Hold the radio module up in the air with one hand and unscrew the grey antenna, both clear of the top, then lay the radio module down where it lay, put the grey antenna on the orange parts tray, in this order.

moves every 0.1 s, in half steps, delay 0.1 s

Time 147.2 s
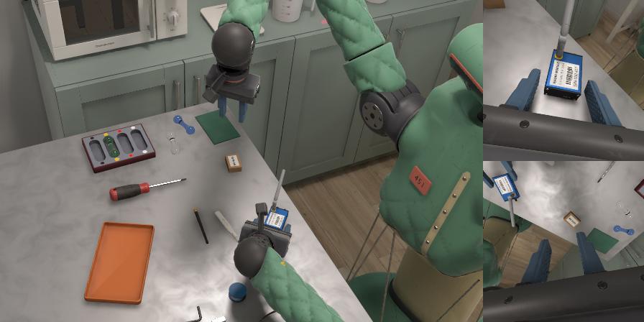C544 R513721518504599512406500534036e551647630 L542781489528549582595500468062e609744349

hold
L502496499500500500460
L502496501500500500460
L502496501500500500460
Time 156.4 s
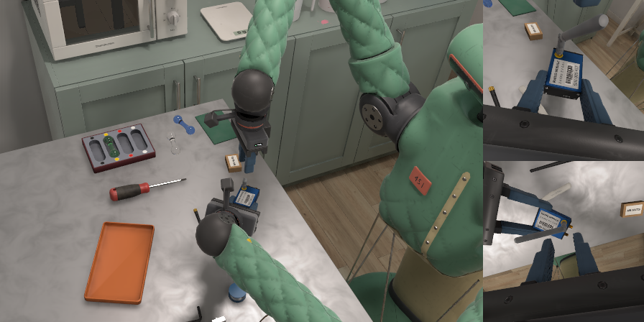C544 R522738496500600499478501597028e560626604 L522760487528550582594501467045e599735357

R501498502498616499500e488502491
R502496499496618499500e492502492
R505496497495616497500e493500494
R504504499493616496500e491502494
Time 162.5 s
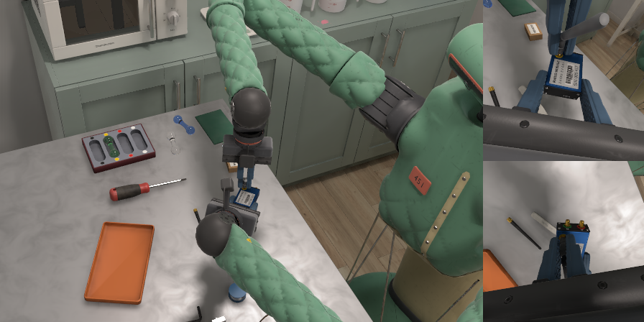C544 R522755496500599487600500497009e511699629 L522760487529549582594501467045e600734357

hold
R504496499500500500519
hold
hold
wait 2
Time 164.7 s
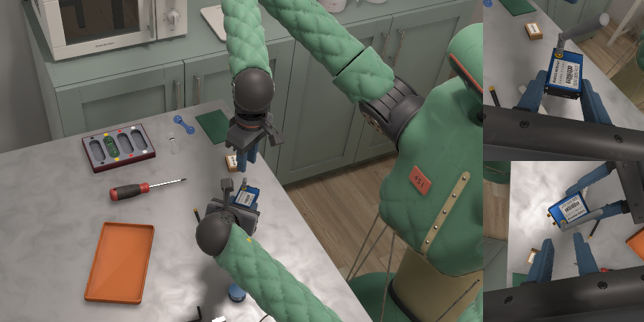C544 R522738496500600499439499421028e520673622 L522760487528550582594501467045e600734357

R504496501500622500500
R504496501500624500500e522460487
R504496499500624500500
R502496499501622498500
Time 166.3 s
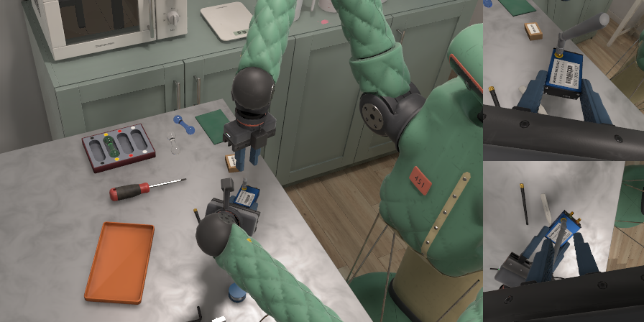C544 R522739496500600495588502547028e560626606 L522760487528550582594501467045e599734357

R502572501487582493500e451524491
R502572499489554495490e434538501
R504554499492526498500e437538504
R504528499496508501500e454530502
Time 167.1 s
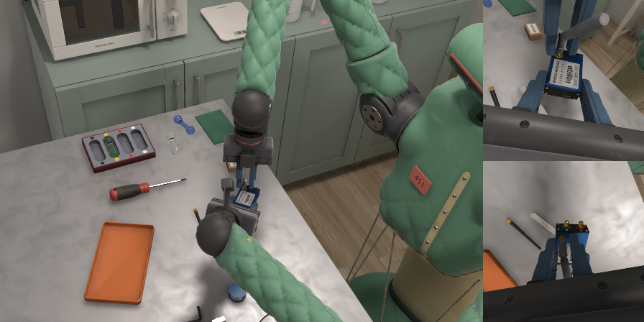C544 R522756496500599486600500496018e551632607 L522760487528550582594501467045e600734357

hold
hold
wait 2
R504496499500500500482
hold
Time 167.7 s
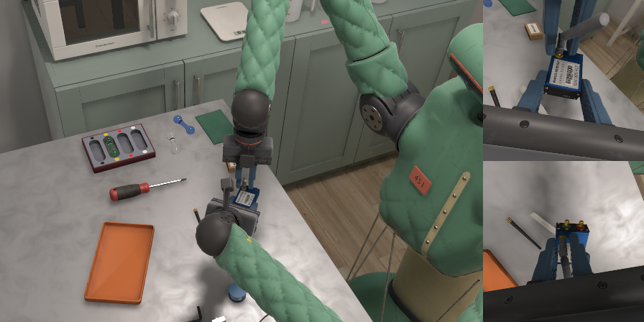C544 R522756496500599486600500496018e551633607 L522760487528550582594501467045e600734357

hold
hold
hold
hold
R504496501500486500500
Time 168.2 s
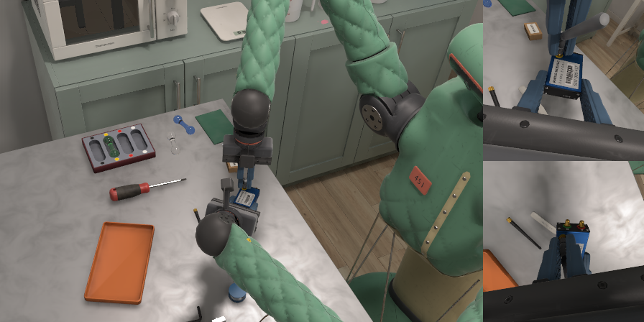C544 R522756496500599486600500496009e551633607 L522760487529550582594501467045e599734357

R504496501502460501500
R502498501502426501500
R502498501500398500500
R502498501500380500500
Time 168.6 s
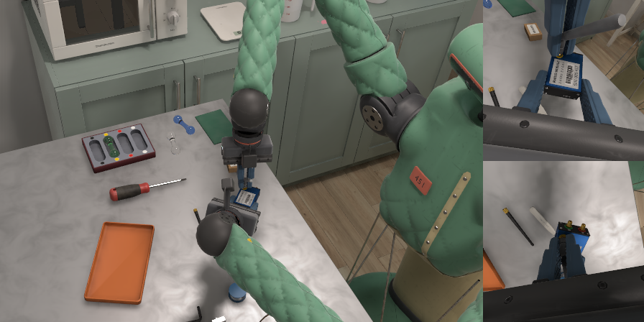C544 R522755496503599487597500523009e544639612 L522760487528549582594501467045e599734357

R504496499500374500500
R505496497500374500500
R507496498499376502500
R504496499498374501500
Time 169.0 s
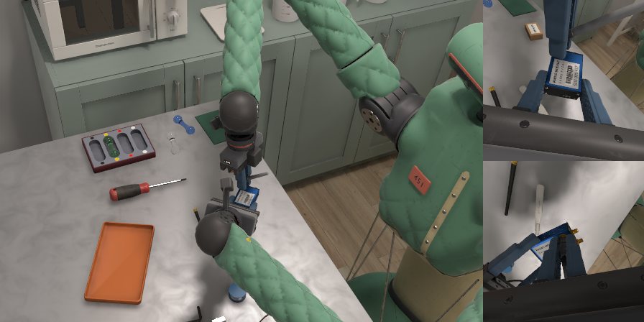C544 R522756496512599494546500589009e529657617 L522760487528550582594501467045e600734357

R504496501498374499500
R502496501500374500500e455540474
R502496499500374500500
R502494499498374499500
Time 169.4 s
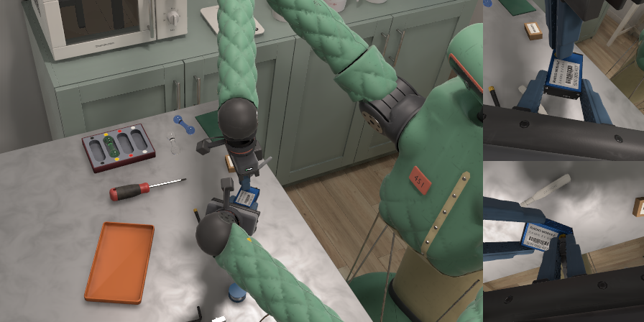C544 R522755497513599504471500596009e521665615 L522760487529550582594500467045e600734357

R504494499498372499500e470530482
R504494499498374499500
R504494499498374499500e473532491
R502494499498374499500
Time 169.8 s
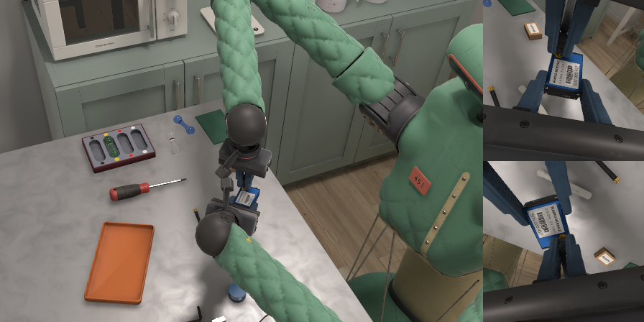C544 R522755497503599513404500526009e516670612 L522760487529550582594500467045e600734357

R504494499498376499500e480536505
R504494499498378499500
R504494499498380499500e486542515
R505494497498380499500
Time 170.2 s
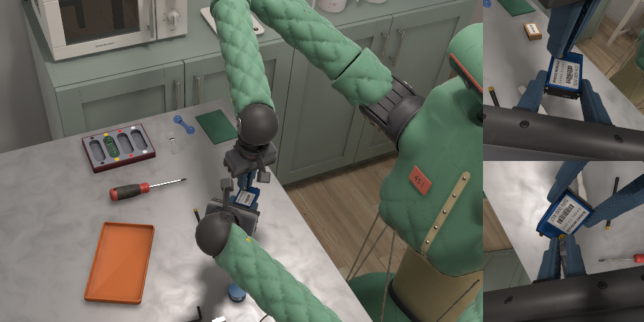C544 R522755497493599511413500451009e513676614 L522760487529550582594500466045e599734357

R505494497498386499500e489546524
R504492499500386500500
R504494499500386500500e492548529
R504494499499386498500
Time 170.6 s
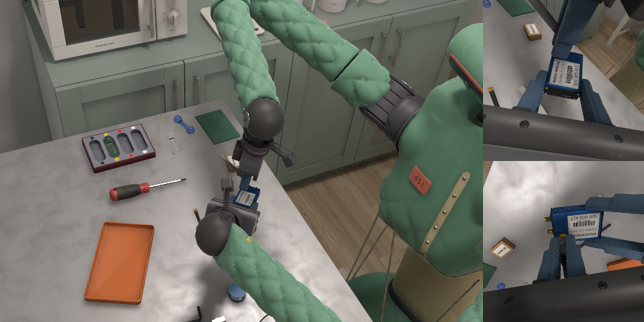C544 R522755496487599502488500401009e512684619 L522760487529549582594500466045e600734357

R504494499499390498500e497544528
R504494499500390500500e496542524
R504494499500390500500
R504494499500390500500e494540515
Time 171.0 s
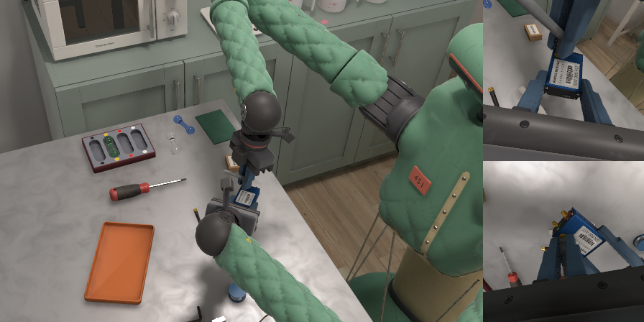C544 R522755496490599492563500422009e512692625 L522760487529549582594500467045e600734357

R504494499498400499500
R504494499498414499500
R504492499500438500500
R504492499500466500500
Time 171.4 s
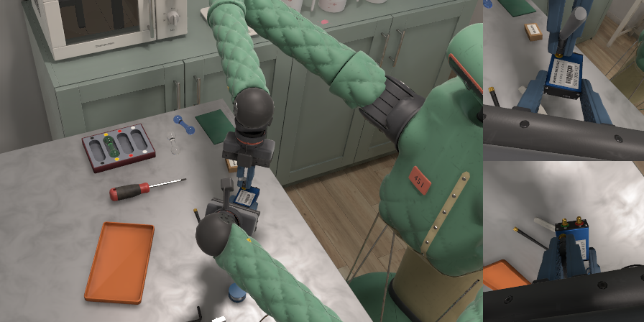C544 R522755496497599487597500475009e511698628 L522760487529549582594501467045e600734357

R504494499
hold
R504494501
R502496501500500500500
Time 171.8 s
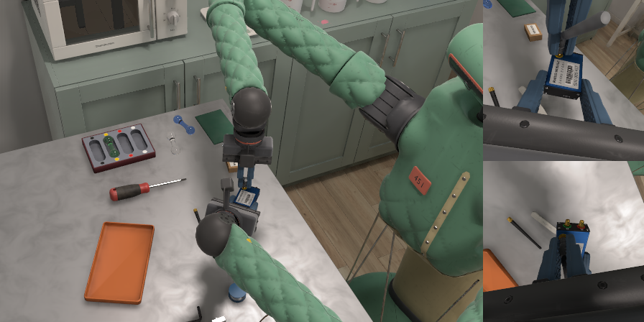C544 R522755496500599487600500496009e511698629 L522760487529549582594501467045e600734357

hold
hold
R504496499
R504496499500500500519
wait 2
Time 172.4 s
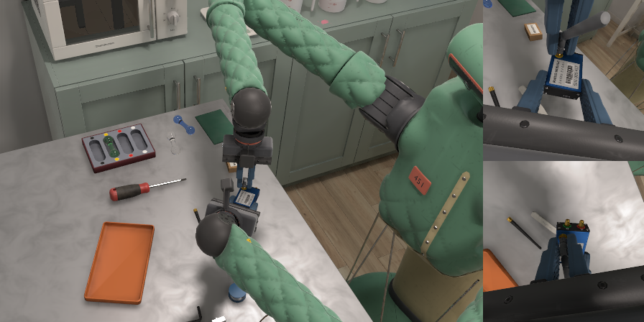C544 R522755496500599487600500497024e511698628 L522760487529549582594501467045e600734356

hold
R502486501502506501500
R504450501505520497500
R504418499507540496500
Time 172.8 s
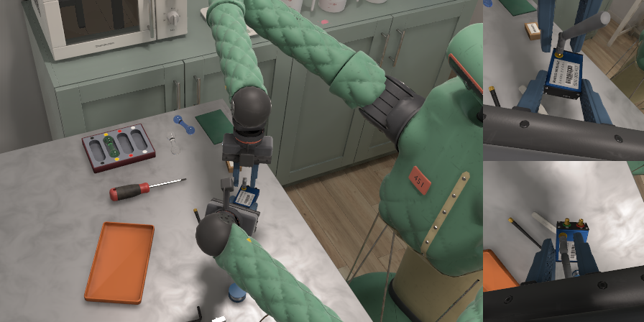C544 R522753496500599488600500493028e511698628 L522760487528550582594501467045e600734357

R504412499512570495500e505446472
R504428499514596493500e506444470
R504462499512608493500e505456474
R502486501508616494500e507462481
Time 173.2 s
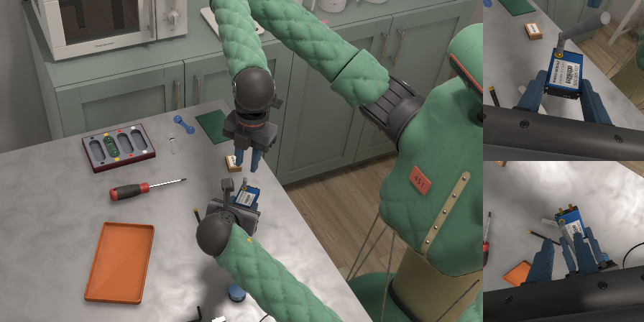C544 R522738496500600496582498443028e513687625 L522760487528550582594501467045e600734356

R502498501505616497500e506470485
R502496501504616499500
R504496499502616499500
R504496499502620501500e513470491
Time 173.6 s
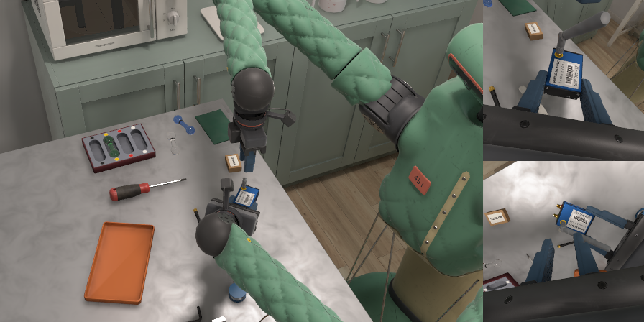C544 R522738497500600499525499403028e516680623 L522760487528550582594501467045e600734357

R504498499502620501500
R502498499500620500500
R502496499500620500500e515466491
R502496501500624500500
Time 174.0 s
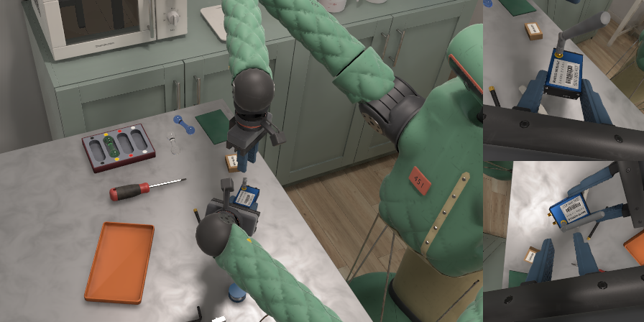C544 R522738496500600499435500424028e520672622 L522760487528550582594501467045e600734357

R504496501500622500500
R504496499500624500500e524456486
R504496499500620500500
R502496499500622500500
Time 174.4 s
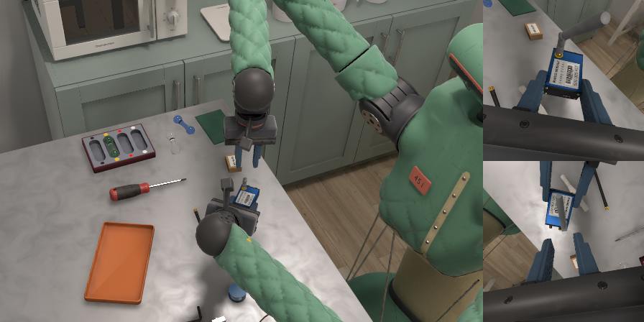C544 R522738496500600499400500502028e526664621 L522760487528550582594501467045e600734357

R502496501500622500500
R502496501500624500500e534444474
R504496499501620498500
R504496499500622500500
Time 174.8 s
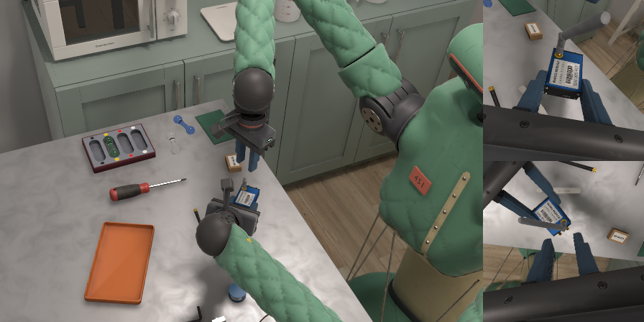C544 R522738496500600500436500577028e535652619 L522760487528550582594501467045e600734357

R504496499500624500500
R504496499500622500500
R502496499498622499500
R502496501498622499500
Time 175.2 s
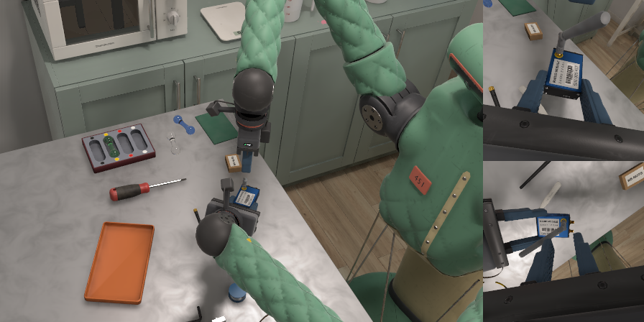C544 R522738496500600500508500600028e547638613 L522760487528550582594501467045e600734357

R502496501496620499500
R502498501494618498500e541462463
R504518499491614495500e505490481
R502546501489608495500e476508488
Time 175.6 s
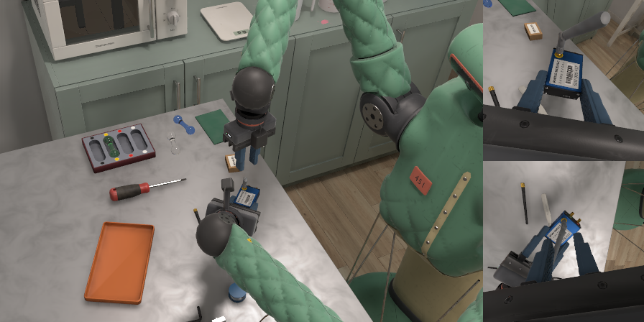C544 R522738496500600497581502559028e561625605 L522760487528550582594501467045e599734357

R501568502489588495500e455520490
R502576499489560495490e436536498
R504558499490530497500e437540504
R504534499e450532503
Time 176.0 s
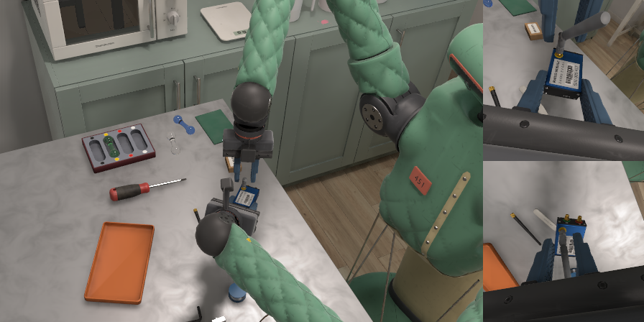C544 R522752496500599488600500498018e556629605 L522760487528550582594501467045e599734357

R506512500498502501500e467520500
hold
hold
hold
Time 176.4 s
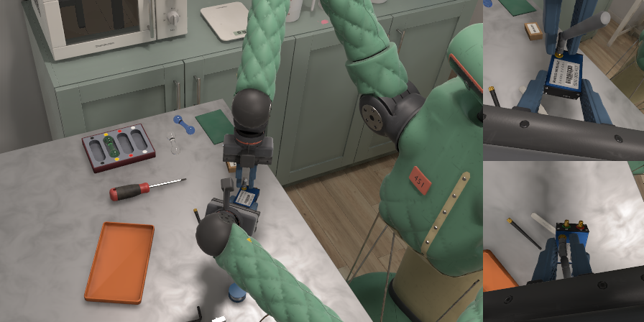C544 R522755496499599487600500496018e551632607 L522760487528550582594501467045e600734357

hold
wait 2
R502496499500500500482
hold
hold
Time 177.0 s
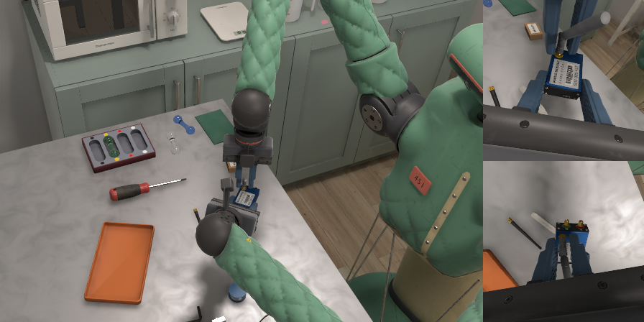C544 R522755496499599486600500496018e551633607 L522760487528550582594501467045e599734357

R504498501
R504498501500498500500
R504498501500478500500
R504496499500450500500
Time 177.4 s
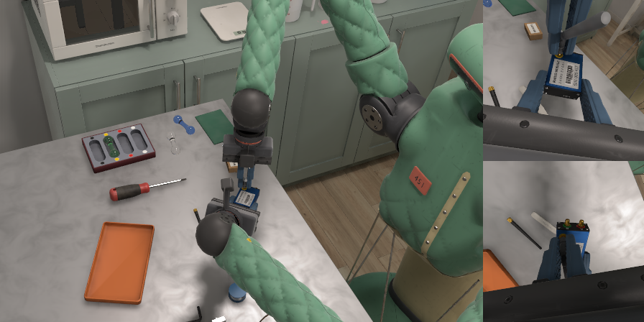C544 R522755496499599486600500496009e551633607 L522760487529550582594501467045e599734357

R502498501500416500500
R502498501500390500500
R502498501500378500500
R504496499500376500500
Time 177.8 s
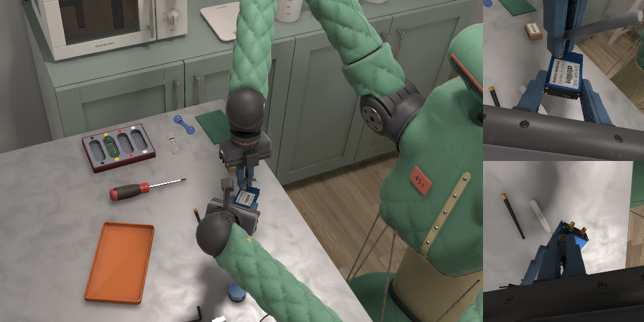C544 R522755496506599488588500548009e539646616 L522760487528550582594501467045e599734357

R505496497500374500500
R505496497498374499500
R504496499498372499500
R504496501498372499500
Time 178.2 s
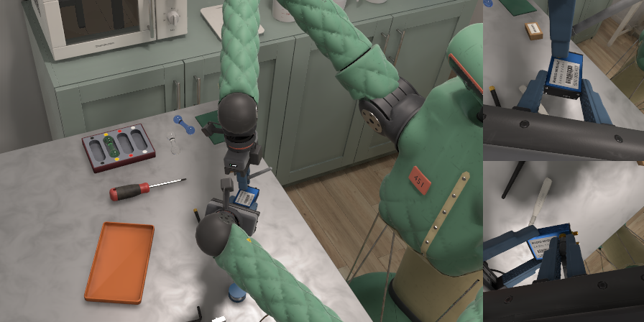C544 R522755496513599497519500598009e526660617 L522760487528550582594500467045e600734356

R502496501498376499500e457538474
R502496499498374499500
R502496499498376499500e464532478
R504494499498374499500
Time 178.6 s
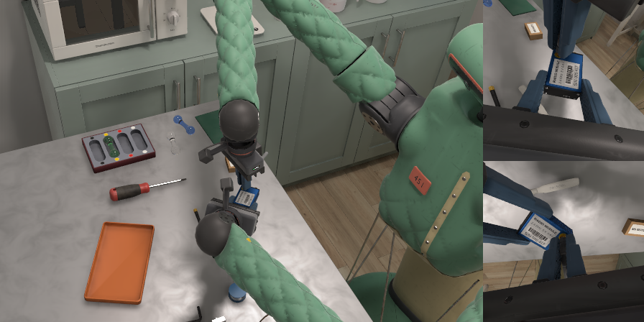C544 R522755497511599507445500583009e519667614 L522760487529550582594500467045e600734357

R504494499498376499500e473532486
R504494499498372499500
R502494499498374499500e478536498
R502494499498372499500
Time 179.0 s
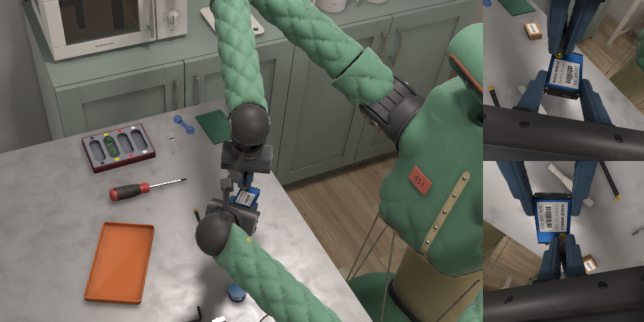C544 R522755497500599513400500498009e515672612 L522760487529550582594500467045e600734357

R502494499498376499500e484540512
R505494497498380499500
R505494497498380499500e488546522
R504494499498386499500
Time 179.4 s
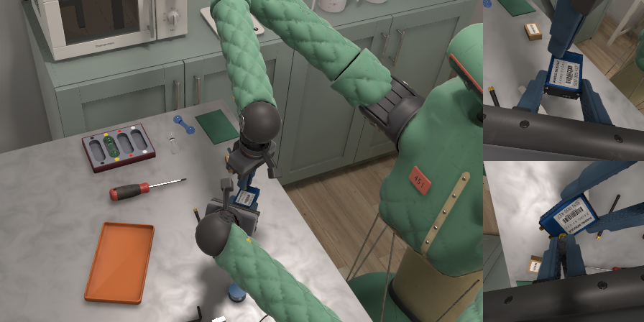C544 R522755497490599508438500421009e512679615 L522760487529549582594500467045e600734357

R504494499498384499500e490550528
R504494499498388499500
R504494499499386498500e495548528
R504494499498388499500
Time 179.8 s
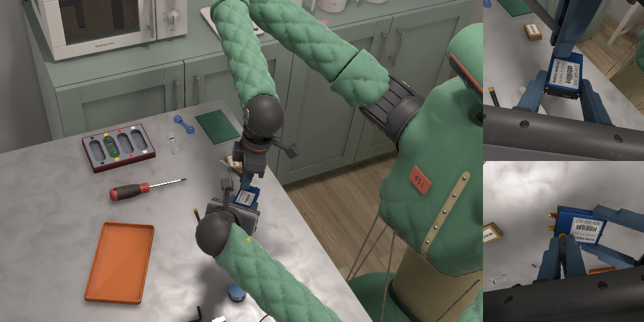C544 R522755496487599499505500400009e512687621 L522760487529549582594500467045e600734357

R504494499498390499500e496544522
R504494499500392500500
R504494499500394500500e494536515
R504494499498404499500
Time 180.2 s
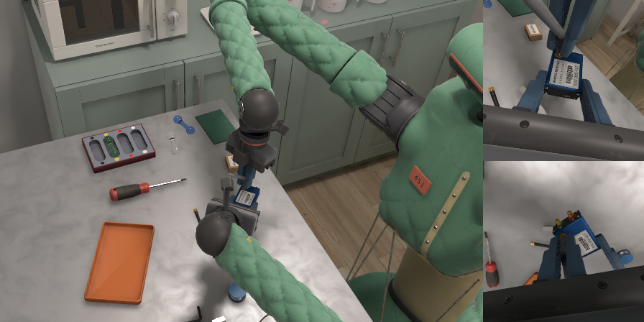C544 R522755496492599489581500441009e511695627 L522760487529549582594500467045e600734357

R504494499498418499500
R504494499498446499500
R504494499500476500500
Re493512496
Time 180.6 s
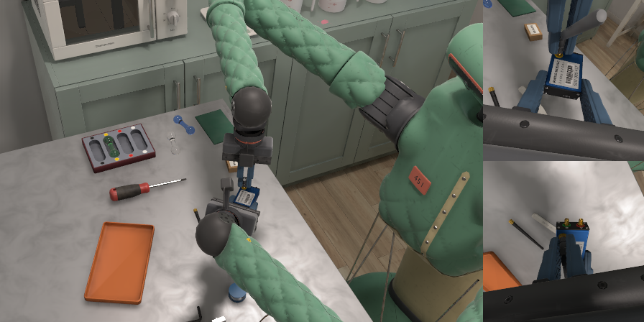C544 R522755496500599487600500494009e511699629 L522760487529549582594500467045e600734357

hold
hold
R502498501500500500500
hold
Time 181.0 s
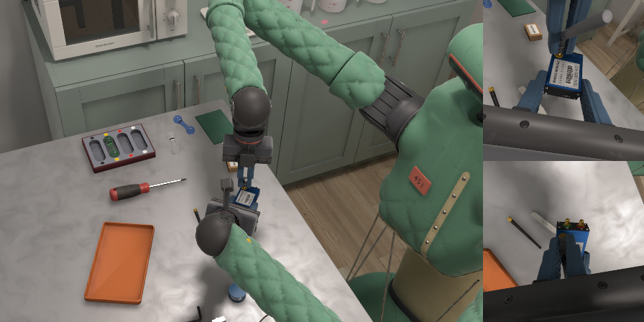C544 R522755496500599487600500497009e511700628 L522760487529549582594501467045e600734357

R504496499
hold
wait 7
R502496499500500500519
hold
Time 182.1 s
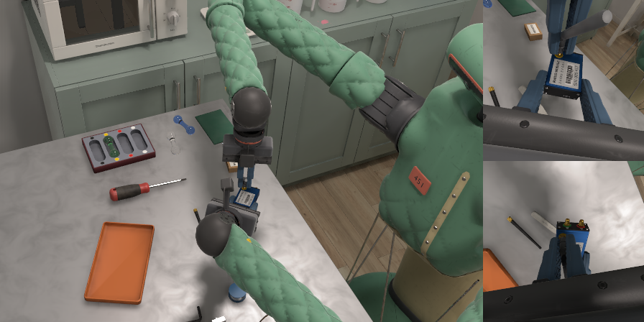C544 R522755496500599487600500497009e511700628 L522760487529549582594501467045e600734357

hold
R504496501
R504498501
hold
R504476499502510499500
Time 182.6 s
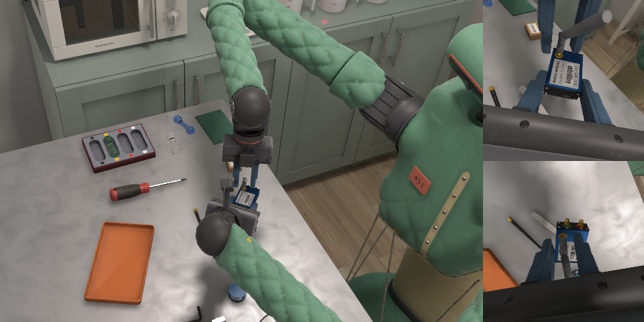C544 R522755496500599487600500497028e511700629 L522760487528550582594501467045e600734357

R502438501505524497500
R502414501510550494500
R504416499512578493500e504446470
R504438499514602493500e504448470
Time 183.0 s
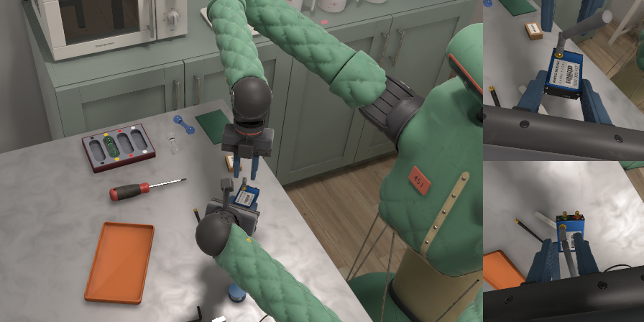C544 R522745496500600490598498479028e512694627 L522760487528550582594501467045e600734356

R502468499512612495500e502460476
R502492501507614496500
R502498501505618497500
R504498501505616497500e509468488
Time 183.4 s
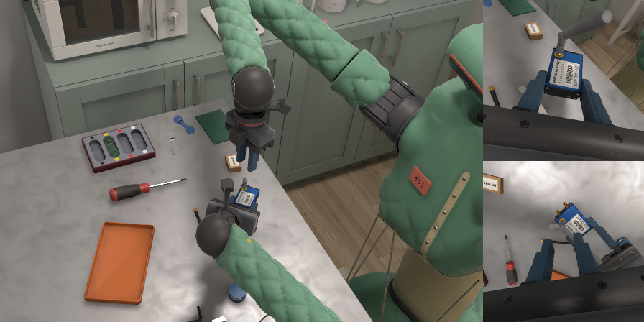C544 R522738496500600498556498417028e514684623 L522760487528550582594501467045e600734357

R504496499502618499500
R504496499502618501500e508474492
R504496499502616501500
R502498501501618498500
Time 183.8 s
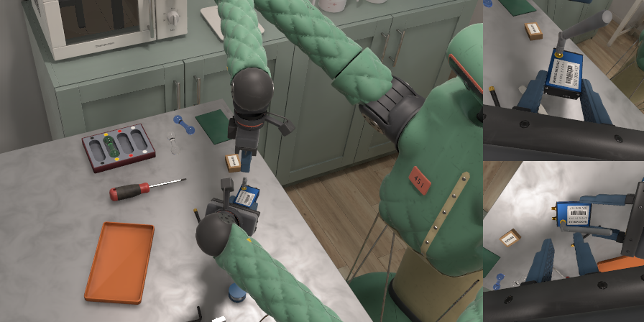C544 R522738496501600499487499401028e517678622 L522760487528550582594501467045e600734357

R502496499500622500500e517468492
R502496501500620500500
R504496499502624501500
R504496499502624501500e520458487
